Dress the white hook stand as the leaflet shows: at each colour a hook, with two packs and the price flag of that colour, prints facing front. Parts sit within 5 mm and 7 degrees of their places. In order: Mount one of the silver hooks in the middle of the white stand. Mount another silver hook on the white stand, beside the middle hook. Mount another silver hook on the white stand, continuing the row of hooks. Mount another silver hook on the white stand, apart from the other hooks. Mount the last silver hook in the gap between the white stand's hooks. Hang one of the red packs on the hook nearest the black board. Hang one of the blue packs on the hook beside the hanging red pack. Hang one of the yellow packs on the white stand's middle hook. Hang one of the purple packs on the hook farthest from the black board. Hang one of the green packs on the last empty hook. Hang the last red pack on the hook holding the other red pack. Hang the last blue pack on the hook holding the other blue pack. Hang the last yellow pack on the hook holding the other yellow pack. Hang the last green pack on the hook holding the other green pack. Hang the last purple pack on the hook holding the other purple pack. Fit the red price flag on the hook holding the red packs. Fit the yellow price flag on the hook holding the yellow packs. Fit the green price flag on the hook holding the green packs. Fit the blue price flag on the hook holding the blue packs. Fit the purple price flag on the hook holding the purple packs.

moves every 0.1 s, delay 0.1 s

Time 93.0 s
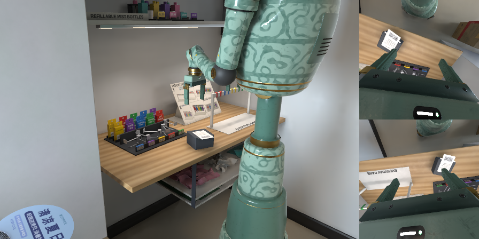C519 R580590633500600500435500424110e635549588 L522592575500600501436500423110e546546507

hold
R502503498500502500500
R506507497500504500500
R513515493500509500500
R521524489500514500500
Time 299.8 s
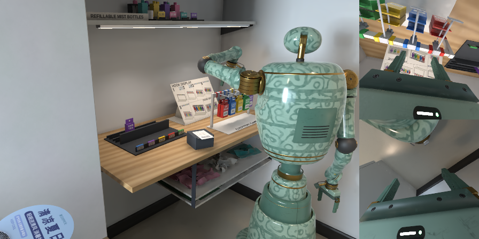C519 R727762606500600500473500596110e713645571 L578600708481596521428501431066e539559645

L450503472
L450503472498500500500
L450503472498500500500
L450504472498499499500
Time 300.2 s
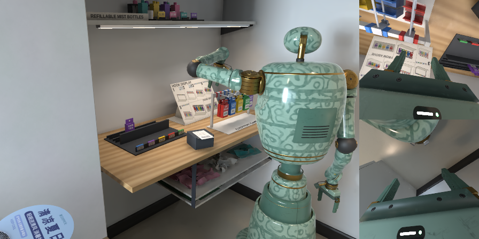C519 R727762606500600500473500596110e713645571 L556601697482596520428501430066e524562629

L450507473
L455513475
L462521478498500500500
L473524485
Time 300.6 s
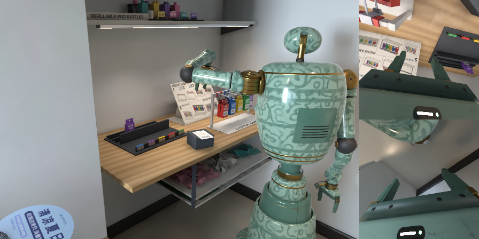C519 R727762606500600500473500596110e713645571 L536604686483597518429501430066e515566611

L486522492499499500500
L495515497
hold
L500501500
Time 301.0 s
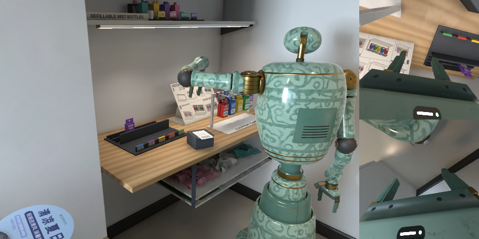C519 R727762606500600500473500596110e713645571 L528613682483597517429500430066e513569605

hold
hold
B502501500
B508506500
B515512500
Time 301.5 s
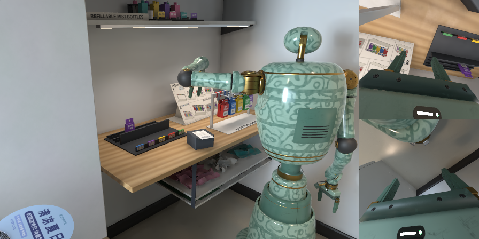C519 R727762606500600500473500596110e713645571 L528613682483597517429500429066e513570605

B522517500
L499501501 B527521500
B528522500
B527521500
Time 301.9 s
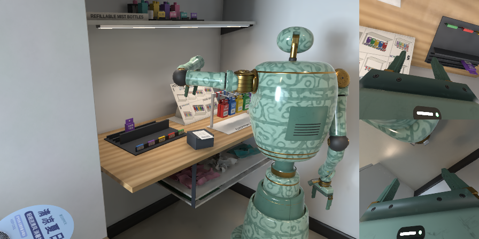C519 R719762614500600500473500596110e705645579 L520613690483597517429500429066e506570613

B523518500
B518514500
B510508500
hold
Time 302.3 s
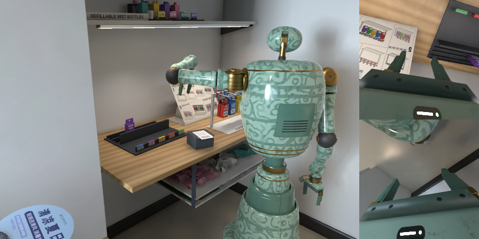C519 R710762623500600500473500596110e697645588 L511614699483597516429500429066e497570622

hold
hold
hold
hold
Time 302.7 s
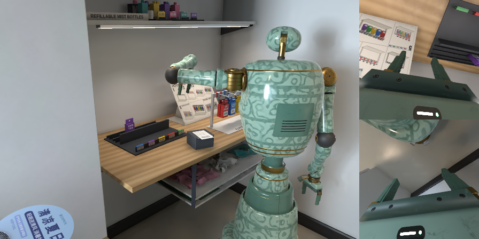C519 R710762624500600500473500596110e696645589 L511613700483597517429500429066e496570623

hold
L500499499
L495501496
L488503492
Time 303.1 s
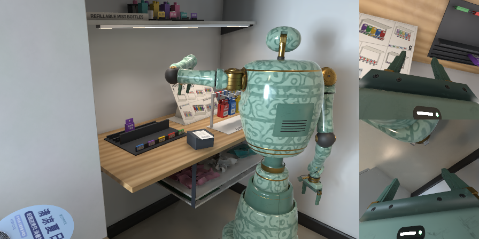C519 R710762624500600500473500596110e696645589 L511613700483597517429500429066e496570623

L478506485
L468508478499500499500
L461510473
L457511471
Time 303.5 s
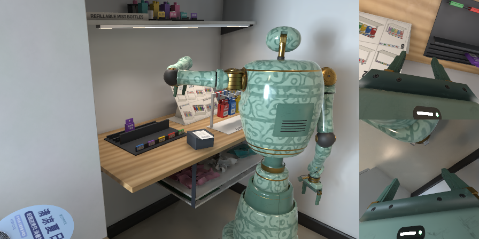C519 R710762624500600500473500596110e696645589 L504615695483597516429500429066e495570615

L456512470499499500500
L456512470499499499500
L456512470
L455512469
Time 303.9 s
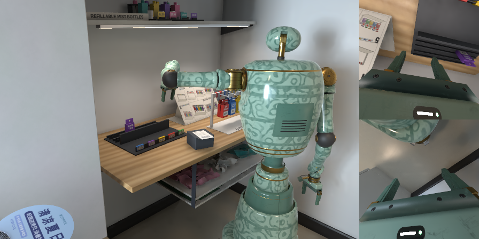C519 R710762624500600500473500596110e696645589 L483621682485598515430500429066e494571601

L455511469499500500500
L456511470
L456511471499499500500
L456512470e500504492
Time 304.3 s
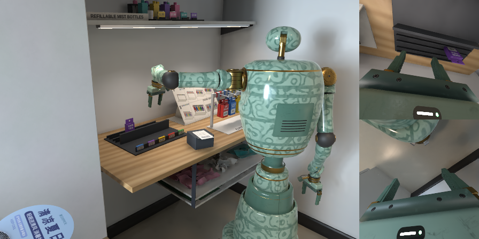C519 R710762624500600500473500596110e696645589 L464626669486598514430500429066e495570593

L456512470500499499500
L456511471
L458510472499500500500
L463509475
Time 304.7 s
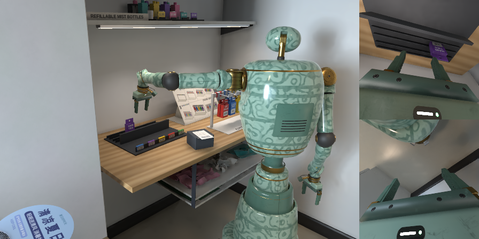C519 R710762624500600500473500596110e696645589 L444632656488598513430501428066e495571591

L473507482
L483504489
L492502495
L497500498
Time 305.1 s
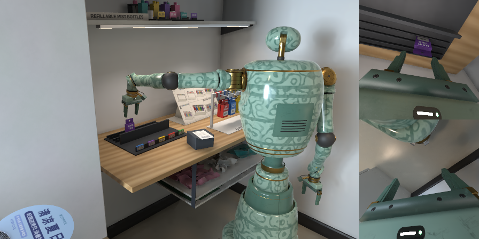C519 R710762624500600500473500596110e696645589 L433635648488598513430500428066e495572595

L499500500
hold
hold
hold
hold
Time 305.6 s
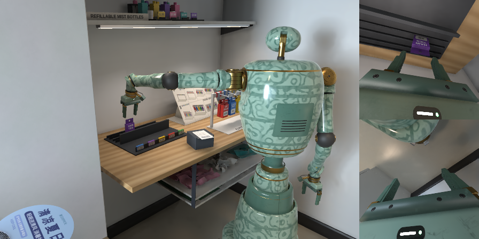C519 R710762624500600500473500596110e696645589 L431635647487598512430500428066e494572596

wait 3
L499503500500499500500
L498508499
L498516499501500500500
L499521499
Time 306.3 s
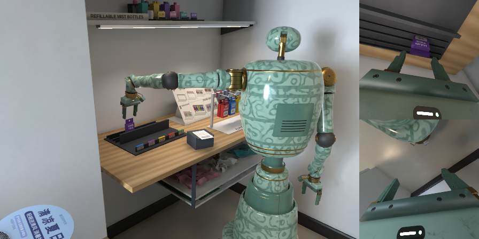C519 R710762624500600500473500596110e696645589 L430638647487598512431500428066e494572597

L500519499
L500514500
L501508500
L500503500
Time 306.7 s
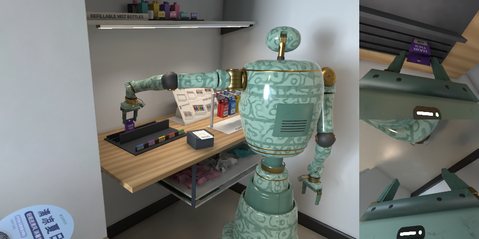C519 R710762624500600500473500596110e696645589 L430645647487598513431501428066e494573599

hold
hold
L500500500500499500481
hold
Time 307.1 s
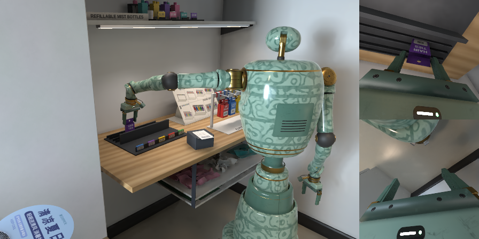C519 R710762624500600500473500596110e696645589 L430646647487598513431501428065e494573599

L501500500500500500500
hold
hold
L500500500500500500490
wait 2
L500493500
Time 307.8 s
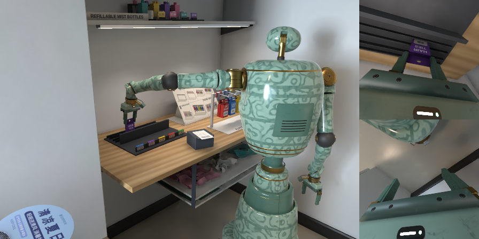C519 R710762624500600500473500596110e696645589 L430646647487598513431501428054e494573599

L501485500
L504473501
L510464504
L523463508
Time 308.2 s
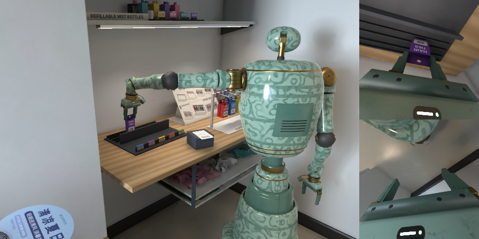C519 R710762624500600500473500596110e696645589 L431638648487598513431501428054e494572596

L536467512500501500500e503498476
L545473515
L549479517
L552483518499501498500
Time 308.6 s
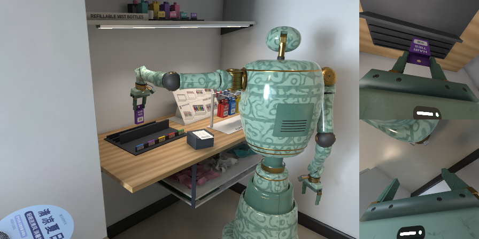C519 R710762624500600500473500596110e696645589 L447624653486598514431500428054e496570587

L552486518
L550490517
L545495515e500500500
L532502511e499503503
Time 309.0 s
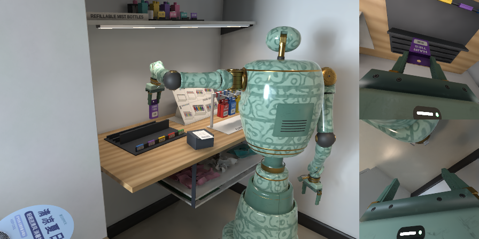C519 R710762624500600500473500596110e696645589 L468619660486598513430500429054e497568583

L518507507
L508506503
hold
L501500500
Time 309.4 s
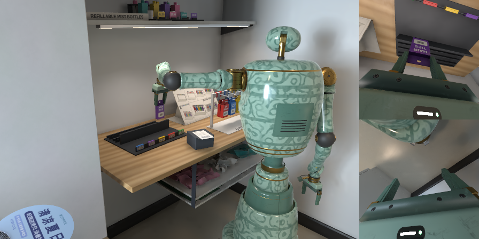C519 R710762624500600500473500596110e696645589 L475621662487598513430500429054e497569584

hold
hold
B499495500
B497486500
B494476500
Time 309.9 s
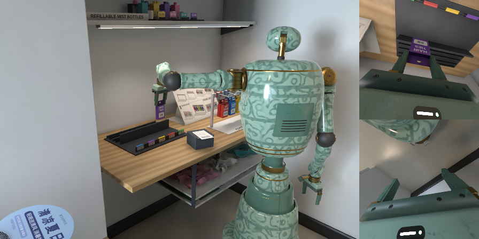C519 R711761624500600500473500596110e697645589 L476622662488598513430501429054e497569584

B492467500
B490460500
B488455500
B488452499
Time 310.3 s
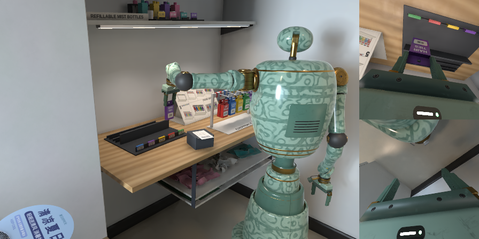C519 R726762622500600500473500596110e710645587 L492621660488598513430501429054e511569582

B488452499
B488453500
B489457500
B491463500
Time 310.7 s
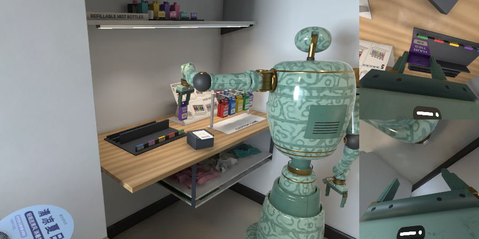C519 R747762618500600500473500596110e731645584 L513621657487598513430500429054e532569579

B493471500
B495481500
B498491500
hold
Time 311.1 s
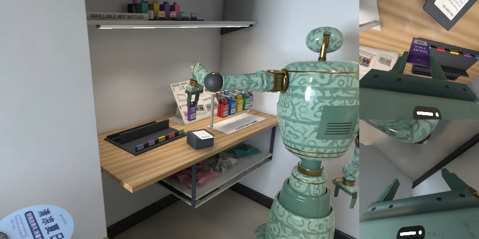C519 R758762617499600500474500596110e744645582 L524621655487598513430500429054e545569577

hold
hold
hold
L507499500
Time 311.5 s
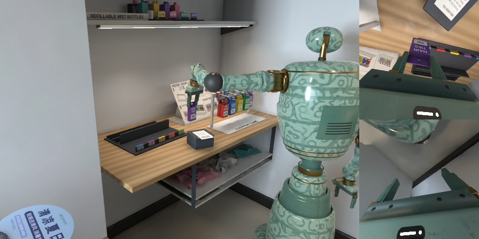C519 R758762617500600500473500596110e745645582 L524621655488598513430500429054e545569577

L515500501
L529500503
L542499504
L554499505
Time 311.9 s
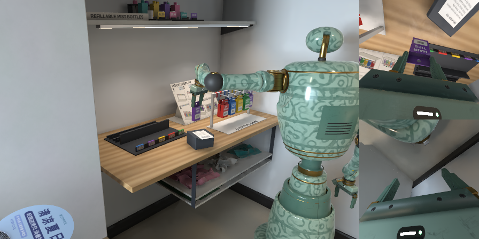C519 R758762617500600500473500596110e744645582 L530621656487598513430500429054e545569577

L562499507500501499500
L566499510e495504523
L566499513
L562499519
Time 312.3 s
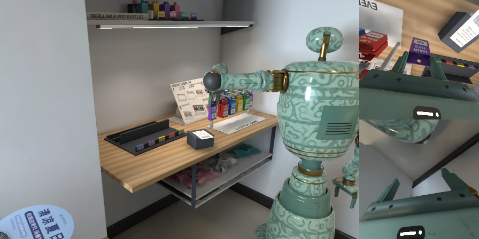C519 R758762617500600500473500596110e744645582 L559621659487598513429500429054e544568581

L560500525499501499500
L557500532
L554500538500501500500
L551500542e517505574
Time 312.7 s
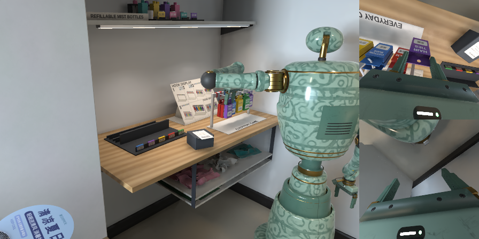C519 R758762617500600500473500596110e744645582 L584621671488598512429500430054e543572605

L550500545
L548499546
L548499546501501499500
L548499545
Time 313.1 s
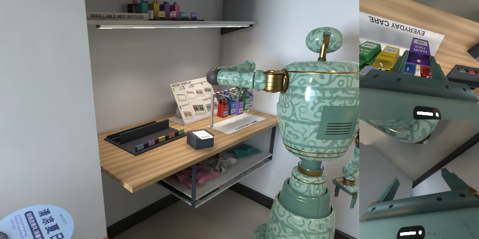C519 R758762617500600500473500596110e744645581 L605621690487598512429499430054e553573636

L548499546501501500500
L548500546
L548500546e551504540
L547499547e554506535
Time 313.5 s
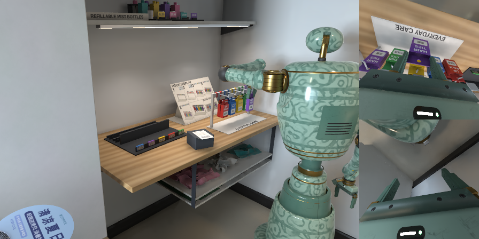C519 R758762617500600500473500596110e744645581 L626621709487599511428499431054e572573658

L544500547
L538500545
L531499540502501499500
L520499530
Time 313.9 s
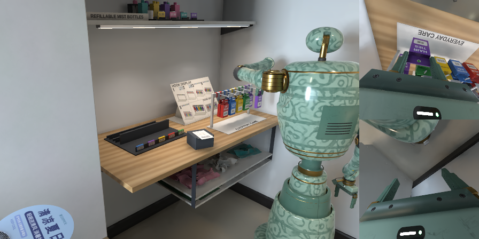C519 R758762617500600500473500596110e744645581 L645621728488599511428499431054e596574671

L510500519502501500500
L503500511
hold
L499499502
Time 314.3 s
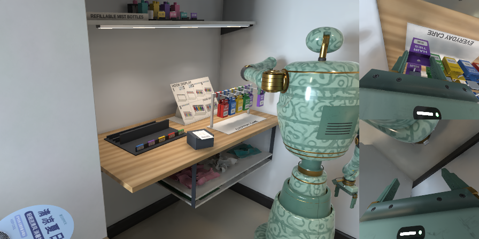C519 R758762617500600500473500596110e744645581 L649621735488598513427500431054e608575674

L499499501500500500500
hold
hold
hold
L498501502
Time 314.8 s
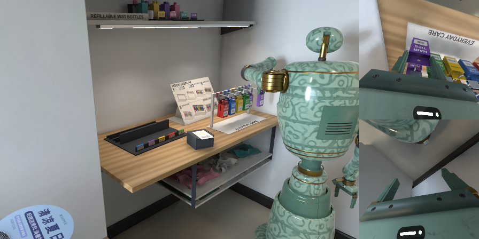C519 R758762617500600500473500596110e744645581 L649621736488598513427500432054e609575674

L495503505
L491507510
L488509514501500500500
L487508514
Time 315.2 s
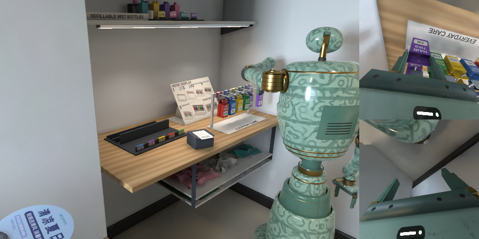C519 R758762617500600500473500596110e744645581 L647622738488598513427500432054e609575674

L488506513
L488506512
L489506511
L491504509
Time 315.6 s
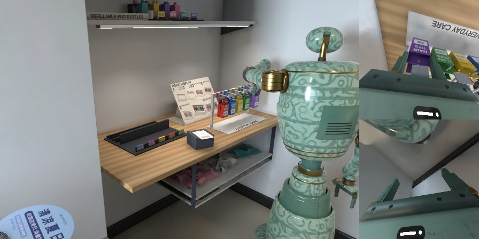C519 R758762617500600500473500596110e744645581 L642626744488598513427500432054e612577674

L493501507
L496500504
hold
hold
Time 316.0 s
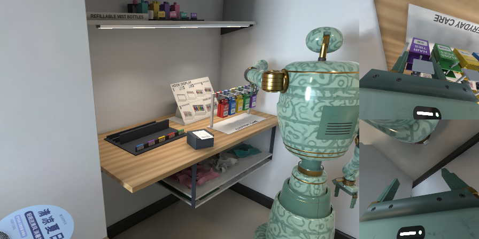C519 R758762617500600500473500596110e744645581 L639627747488598513427500432054e614577675

hold
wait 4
L500500499500500500512
hold
hold
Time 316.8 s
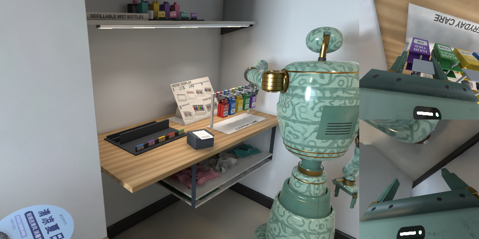C519 R758762617500600500473500596110e744645581 L639627747488598514427500432066e614577675

hold
L500495500
L500489500
L500477500
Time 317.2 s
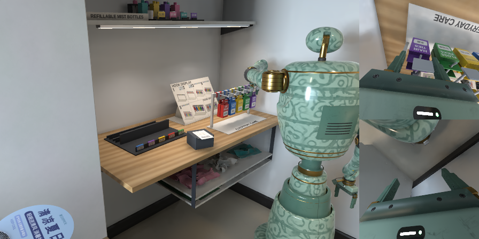C519 R758762617500600500473500596110e744645581 L639626747488598513427500432066e614577675

L500463499500502500500
L495454495500505500500
L486451489499508500500
L474459481499510499460
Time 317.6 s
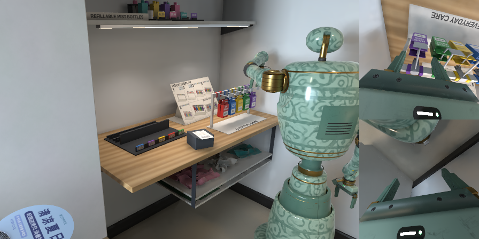C519 R758762617500600500473500596110e744645581 L637610746489598514424501435066e612570675

L460472471498511499460
L450485464498512499469
L446495461498513499500
L446501459497513499500
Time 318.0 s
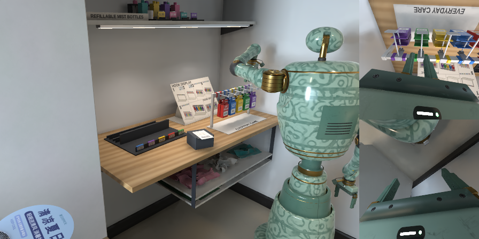C519 R758762617500600500473500596110e744645581 L620599734492598515414501449024e590567669

L446504459496513499500
L446504459497513499500
L445503459497512499500
L445504458497512500500
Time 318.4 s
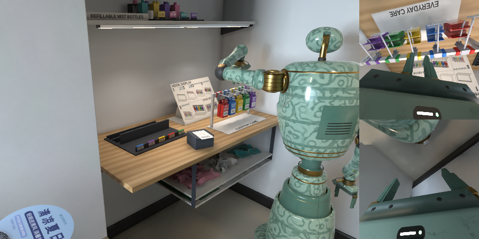C519 R758762617500600500474500596110e744645581 L600600719496599514406501465024e566570653

L445504459497513500500
L445504459497513500500e472508452
L445503459497513500500e477507453
L445503459497513500500
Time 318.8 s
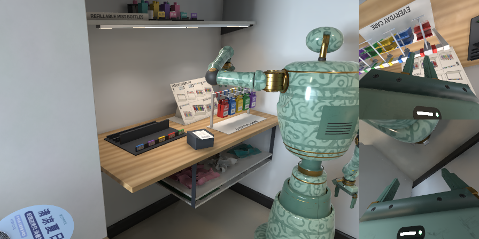C519 R758762617500600500474500596110e744645582 L573601700498599512401500485024e551573633

L445503459497513500500
L445503459498512500500
L446503459498512500500
L446503459498512500500
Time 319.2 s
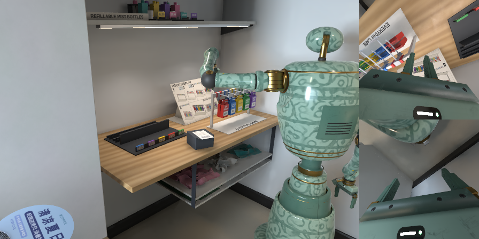C519 R758762617500600500473500596110e744645582 L552603685500600510400500501024e544573612

L446503459498513500500
L445502459498513501500
L446502460498512501500
L446503460498512501500
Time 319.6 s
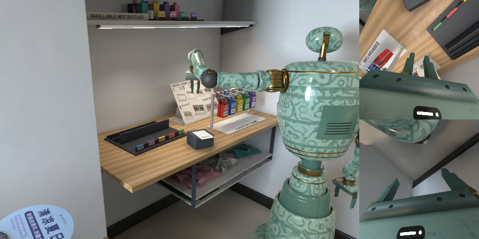C519 R758762617500600500473500596110e744645582 L526604666502600507403500522024e543569596

L446504460498513501500
L448510462498513501500
L452522465499512502500
L461537471499512502500
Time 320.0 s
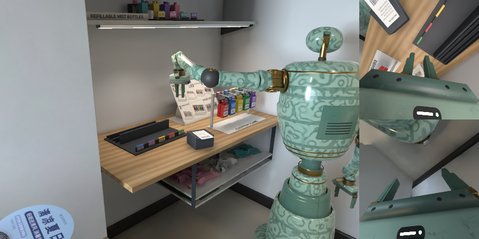C519 R758762617500600500473500596110e744645582 L503608650503600504408501540024e543566590

L473550480498512502500
L485560488498513502500
L494566495498513502500
L498564499499512502500
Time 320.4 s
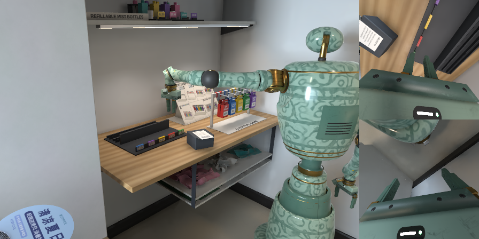C519 R758762617500600500473500596110e744645582 L493630642502600502417501556024e543568590

L500558500499511502500
L501546500499509501500
L501532501500506501500
L501518501500503501500
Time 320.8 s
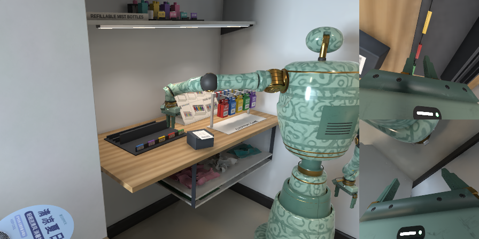C519 R758762617500600500473500596110e744645582 L493653642501600500427501568024e543573595

L501508500
L501502501500501500500
L501500501
hold
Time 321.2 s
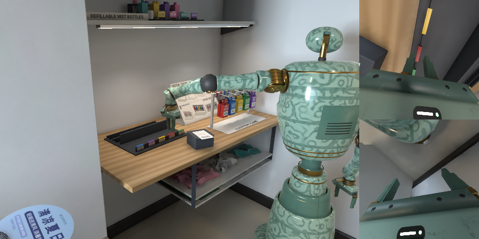C519 R758762617500600500473500596110e744645582 L493656642500600500428500569024e543575596

hold
L501503500
L501507500
L502512501501500500500
L502515501
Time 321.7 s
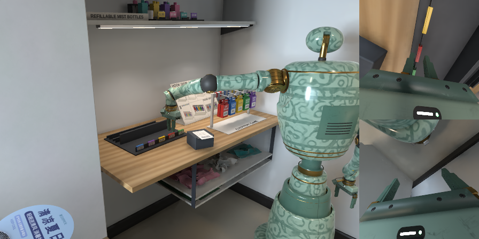C519 R758762617500600500473500596110e744645582 L493657642500600500428500569024e543575597

L501515500
L500511500
L500506499500501500500
L501502500
